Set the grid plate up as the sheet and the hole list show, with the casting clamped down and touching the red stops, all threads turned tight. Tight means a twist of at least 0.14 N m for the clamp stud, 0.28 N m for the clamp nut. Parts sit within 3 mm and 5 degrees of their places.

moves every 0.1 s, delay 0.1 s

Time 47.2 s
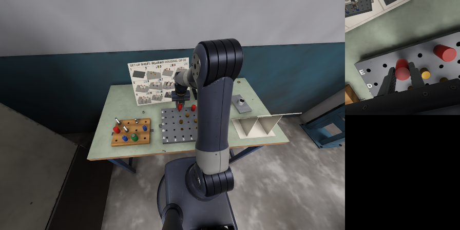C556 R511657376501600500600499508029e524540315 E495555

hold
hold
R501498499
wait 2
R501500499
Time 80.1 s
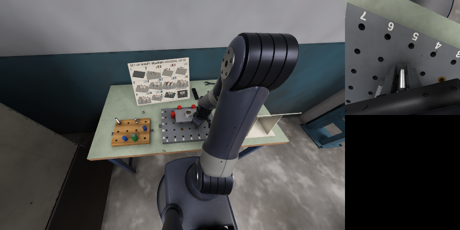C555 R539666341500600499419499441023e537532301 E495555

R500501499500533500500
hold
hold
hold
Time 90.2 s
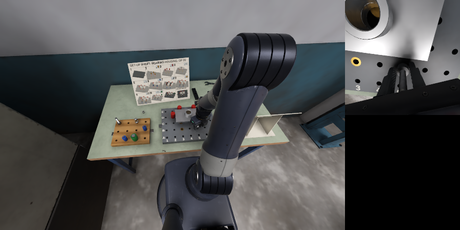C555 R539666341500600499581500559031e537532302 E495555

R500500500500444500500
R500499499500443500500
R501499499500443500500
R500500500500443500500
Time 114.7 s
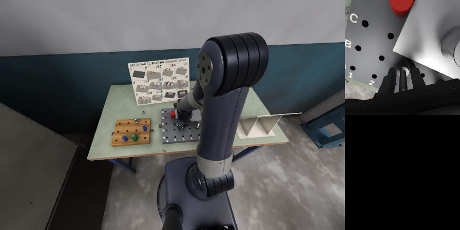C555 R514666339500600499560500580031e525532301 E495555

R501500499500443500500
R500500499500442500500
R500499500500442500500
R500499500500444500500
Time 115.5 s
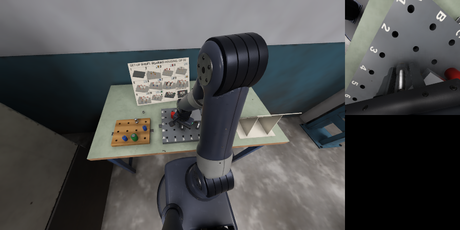C555 R514666339500600499411501546031e525532301 E495555

R500499500500469500500
hold
R501500499500499501500
hold
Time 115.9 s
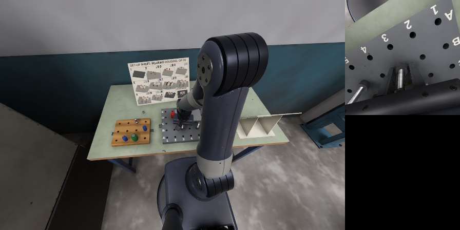C555 R514666339500600499400500510031e525532301 E495555

hold
R500500500500500500469
hold
hold
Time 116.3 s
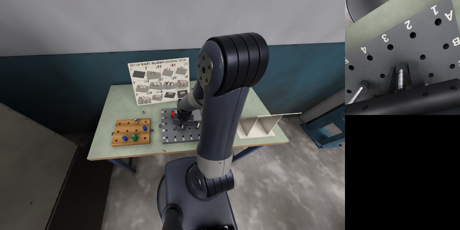C555 R514666339500600499400500509026e525532301 E495555

hold
R499499500500506500500
R499499500500527500500
R499499500500547500500
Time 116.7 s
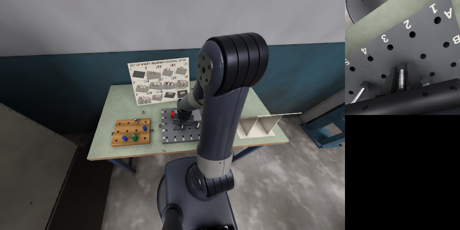C555 R514666339500600499402500518023e525532301 E495555

R499499500500556500500
R499499500500557500500
R499499500500558500500
R499499500500558500500
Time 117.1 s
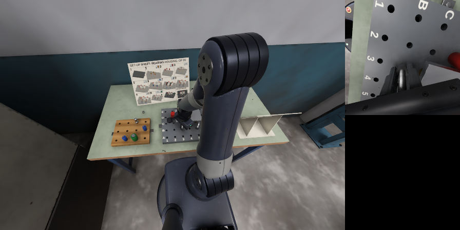C555 R514666339500600499447500585023e525532301 E495555

R499499500500558500500
R499499500500558500500
R499499500500557500500
R499499500500559500500
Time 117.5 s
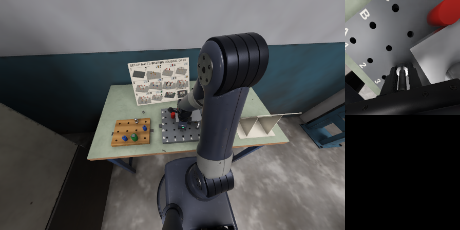C555 R514666339500600500530500595023e525532301 E495555

R499499500500557500500
R499499500500557500500
R499499500500558501500
R499499501500558501500
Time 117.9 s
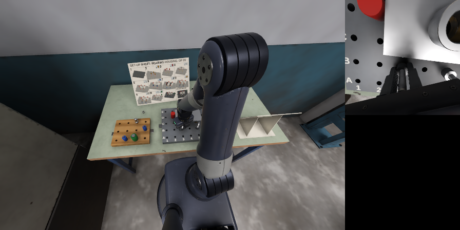C555 R514666338500600500592500539023e525532301 E495555

R499499501500558501500
R499499501500558501500
R499499501500558501500
R499499501500558501500
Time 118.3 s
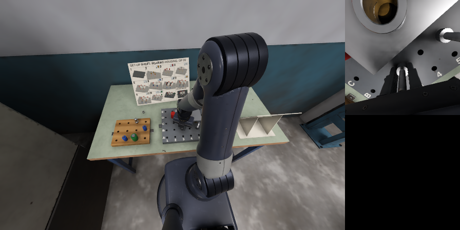C555 R514666339500600499589500454023e525532301 E495555

R499499501500557501500
R499499501500558501500
R500499500500558501500
R500499500500557501500
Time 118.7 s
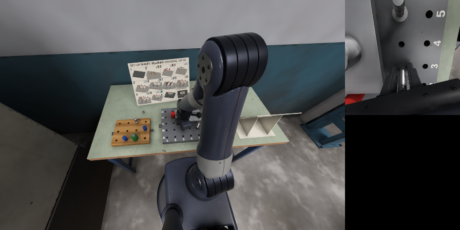C555 R514666339500600499523499403023e525533301 E495555

R500499500500557500500
R500499500500557500500
R500499500501557501500
R500499500501552500500
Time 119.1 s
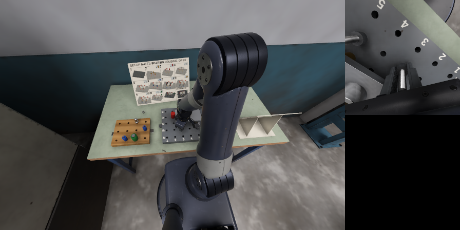C555 R514666339500600499441500419023e525533301 E495555

R500499500500532500500
hold
hold
R500499500500500500510
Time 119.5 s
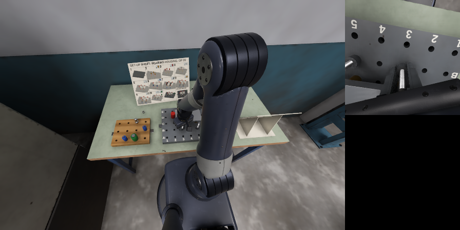C555 R514666339500600500415500447023e525533301 E495555

R500499500500500500508
hold
hold
hold
R500500499500485500500
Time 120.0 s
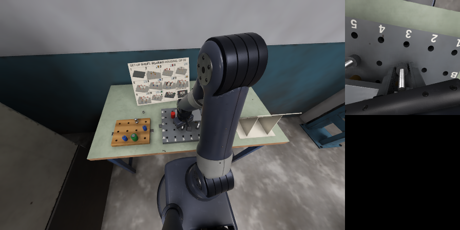C555 R514666339500600500415500448031e525533301 E495555

R500500499500462500500
R501500500500447500500
R501499500500444500500
R500499499500443500500
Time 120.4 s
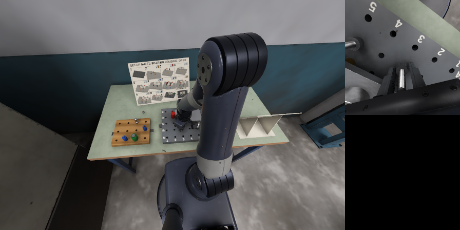C555 R514666339500600500449500414031e525533301 E495555

R500500499500442501500
R501500500500442501500
R501500500500442500500
R500499500501444500500
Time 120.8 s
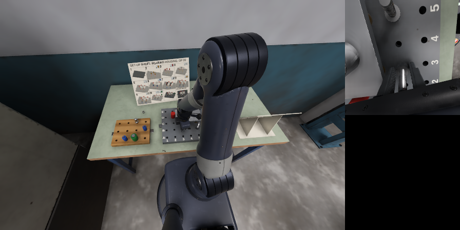C555 R514666339499600499533500406031e525533301 E495555

R500499500500444500500
R501500499500442500500
R501500499500443500500
R501500499500443500500
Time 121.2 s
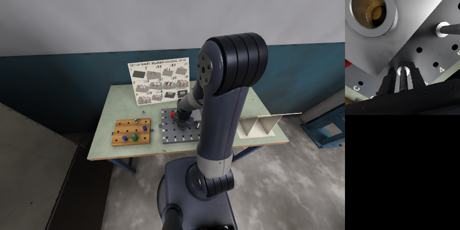C555 R514666339500600499593500463031e525533301 E495555

R501499500500444500500
R500499500500443500500
R500500500500443500500
R501500500500443500500
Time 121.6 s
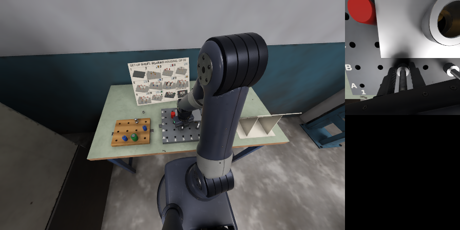C555 R514666339500600499588501547031e525533301 E495555

R501500500500443500500
R501499500501442500500
R500499499501443500500
R500500499500444500500
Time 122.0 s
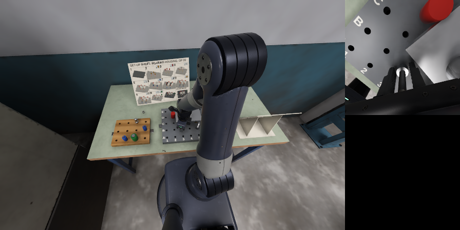C555 R514666339500600499521500598031e525533301 E495555

R501500500500444500500
R501500500500444500500
R500499499500443500500
R500500499500442500500
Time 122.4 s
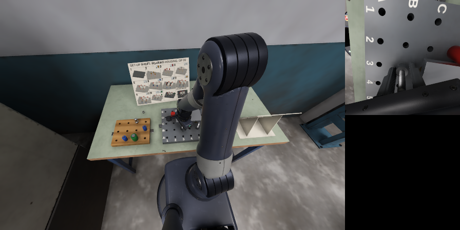C555 R514666339500600500440500580031e525533301 E495555

R501500500500443500500
R501500500500458500500
R501499500500480500500
hold
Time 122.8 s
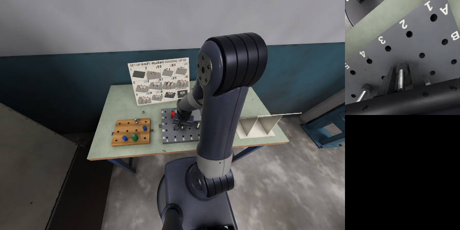C555 R514666339500600499401500515031e525533301 E495555

hold
R500500500500501500469
hold
hold
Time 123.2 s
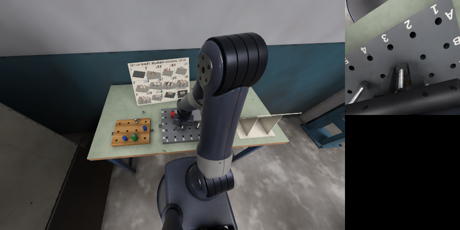C555 R514666339500600499401500511025e525533301 E495555

hold
hold
R499500500501515501500
R499500500501538501500
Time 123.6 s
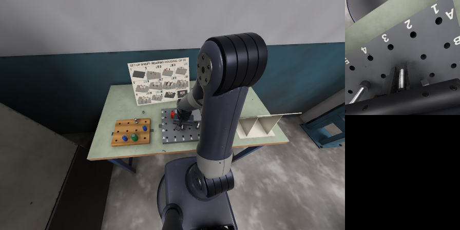C555 R514666339501600499401501514023e524533301 E495555

R499500500500552500500
R499500500500557500500
R499500500500558500500
R499500500500558500500
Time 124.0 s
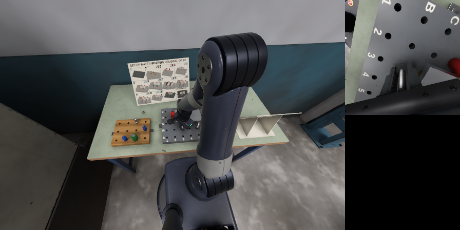C555 R514666339501600499438501578023e524533301 E495555

R499500500501558500500
R499500500501558500500
R499500500500559500500
R499500500500557501500
